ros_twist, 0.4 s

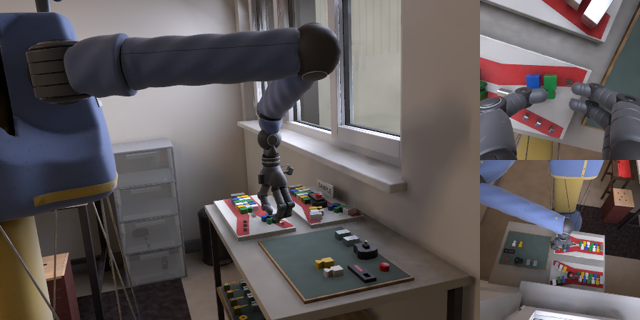R 660 -116 49, 1 0 -100, 9 -100 0, 36, tips 0 -31 159, 15 28 161, -15 27 160. Camera 60 -1309 537, 37 90 -21, 92 -39 -7

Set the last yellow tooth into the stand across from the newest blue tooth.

twist: {linear: {x: -0.021, y: -0.260, z: 0.014}, angular: {x: 0.00, y: 0.01, z: -0.20}}
gripper: {position: 0.039}
thumb: {thumb_x: 0.000, thumb_y: 0.003, thumb_z: 0.000}
index: {index_x: 0.000, index_y: 0.000, index_z: 0.000}
middle: {middle_x: 0.000, middle_y: 0.000, middle_z: 0.000}
